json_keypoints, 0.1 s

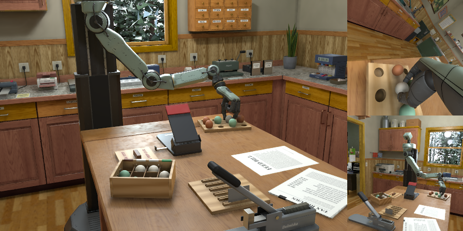R 354 628 52, 11 -17 -98, 84 54 0, 17, tips 19 30 149, 20 80 150, 8 52 84, -14 49 74. Base. Camera 1932 -252 574, -91 32 -27, 34 94 -2
{"arm": {"points": [340.7, 649.3, 169.5, 338.8, 618.5, 52.1, 369.6, 638.5, 52.1], "thumb": [19.2, 30.5, 148.7], "index": [20.1, 80.2, 150.0], "middle": [8.2, 52.5, 84.2], "ring": [-13.8, 48.7, 74.4]}, "base": [0.0, 0.0, 0.000]}

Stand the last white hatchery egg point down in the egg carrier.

{"arm": {"points": [340.6, 649.3, 169.5, 344.8, 622.5, 52.1, 363.1, 634.3, 52.0], "thumb": [21.4, 49.2, 143.7], "index": [23.1, 59.3, 144.1], "middle": [8.2, 52.5, 80.2], "ring": [-13.8, 49.7, 71.5]}}
